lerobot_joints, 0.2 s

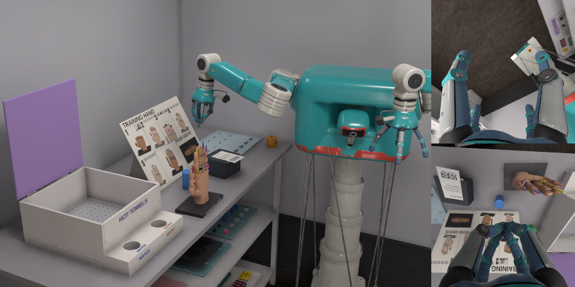R joints 98 8 87 128 77 95 114, 238 -532 295, -2 -16 -99, 61 -79 12, 1, tips 0 -7 123, 8 0 123, 0 7 123, -8 0 123. L joints 102 46 -71 83 -73 101 -30, 488 148 348, 0 0 -100, 0 -100 0, 126, tips 0 73 123, 73 0 123, 0 -73 123, -73 0 123. Torso joints 458. Base. Camera 2011 64 921, -89 -27 -36, -29 96 0
{"right_j1.pos": 98.0, "right_j2.pos": 8.1, "right_j3.pos": 86.8, "right_j4.pos": 128.2, "right_j5.pos": 77.4, "right_j6.pos": 95.4, "right_j7.pos": 113.5, "right_grip.pos": 1, "right_thumb_x.pos": 0.0, "right_thumb_y.pos": -6.8, "right_thumb_z.pos": 123.1, "right_index_x.pos": 7.6, "right_index_y.pos": 0.0, "right_index_z.pos": 123.3, "right_middle_x.pos": 0.0, "right_middle_y.pos": 7.3, "right_middle_z.pos": 122.9, "right_ring_x.pos": -7.9, "right_ring_y.pos": 0.0, "right_ring_z.pos": 123.0, "left_j1.pos": 102.4, "left_j2.pos": 46.5, "left_j3.pos": -70.7, "left_j4.pos": 82.7, "left_j5.pos": -73.2, "left_j6.pos": 101.0, "left_j7.pos": -29.9, "left_grip.pos": 100, "left_thumb_x.pos": 0.0, "left_thumb_y.pos": 72.7, "left_thumb_z.pos": 123.1, "left_index_x.pos": 72.8, "left_index_y.pos": 0.0, "left_index_z.pos": 123.1, "left_middle_x.pos": 0.0, "left_middle_y.pos": -72.8, "left_middle_z.pos": 123.1, "left_ring_x.pos": -72.8, "left_ring_y.pos": 0.0, "left_ring_z.pos": 123.1, "t1.pos": 458.0, "forward.pos": 0.0, "left.pos": 0.0, "turn_left.pos": 0.0}

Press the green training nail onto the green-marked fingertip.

{"right_j1.pos": 99.5, "right_j2.pos": 1.5, "right_j3.pos": 86.9, "right_j4.pos": 123.8, "right_j5.pos": 77.4, "right_j6.pos": 96.4, "right_j7.pos": 124.1, "right_grip.pos": 0, "right_thumb_x.pos": 0.0, "right_thumb_y.pos": 0.1, "right_thumb_z.pos": 119.2, "right_index_x.pos": -2.3, "right_index_y.pos": 0.0, "right_index_z.pos": 117.7, "right_middle_x.pos": 0.0, "right_middle_y.pos": -2.5, "right_middle_z.pos": 117.9, "right_ring_x.pos": 1.2, "right_ring_y.pos": 0.0, "right_ring_z.pos": 118.2, "left_j1.pos": 102.2, "left_j2.pos": 46.5, "left_j3.pos": -70.7, "left_j4.pos": 82.9, "left_j5.pos": -73.2, "left_j6.pos": 100.9, "left_j7.pos": -29.8, "left_grip.pos": 100, "left_thumb_x.pos": 0.0, "left_thumb_y.pos": 72.7, "left_thumb_z.pos": 123.1, "left_index_x.pos": 72.8, "left_index_y.pos": 0.0, "left_index_z.pos": 123.1, "left_middle_x.pos": 0.0, "left_middle_y.pos": -72.8, "left_middle_z.pos": 123.1, "left_ring_x.pos": -72.8, "left_ring_y.pos": 0.0, "left_ring_z.pos": 123.1, "t1.pos": 459.4, "forward.pos": 0.0, "left.pos": 0.0, "turn_left.pos": 0.0}
